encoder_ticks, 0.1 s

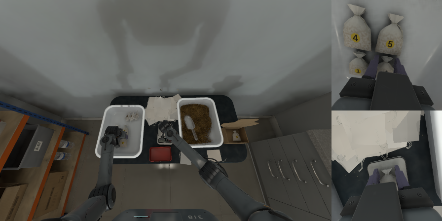R joints 17 -2 -47 61 6 -62 44, 484 2 55, 31 -2 -95, -5 -100 0, 45. L joints -1 4 15 75 -17 -75 2, 393 353 26, 0 0 -100, 1 -100 0, 45. Torso joints 593. Base. Head 0 66. Camera 220 0 963, 41 0 -91, 0 -100 0
2241,2028,1517,2743,2115,1338,2552,45,2034,2097,2219,2905,1850,1198,2075,45,593,0,0,2048,2048,2799

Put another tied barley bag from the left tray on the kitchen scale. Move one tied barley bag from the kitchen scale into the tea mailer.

2246,2020,1518,2712,2115,1361,2553,45,2039,2102,2214,2884,1856,1216,2074,45,593,0,0,2048,2049,2798
